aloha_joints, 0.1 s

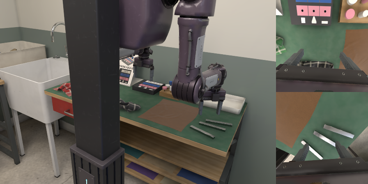R joints -1 1 1 89 -19 -88 -23, 442 -210 903, 0 0 -100, 66 -75 0, 80. L joints 15 1 3 80 0 -95 -3, 530 248 961, 0 0 -100, 0 -100 0, 110. Torso joints 945. Base. Camera -565 -488 1404, 76 53 -38, 58 -81 2
[0.262, 0.013, 0.047, 1.393, 0.007, -1.653, -0.056, 1.00, -0.021, 0.012, 0.015, 1.558, -0.326, -1.534, -0.406, 0.73, 0.945, 0.000, 0.000, 0.000]

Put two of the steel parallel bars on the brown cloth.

[0.261, 0.013, 0.047, 1.393, 0.007, -1.654, -0.056, 1.00, 0.013, 0.021, 0.036, 1.511, -0.399, -1.521, -0.502, 0.68, 0.945, 0.000, 0.000, 0.000]
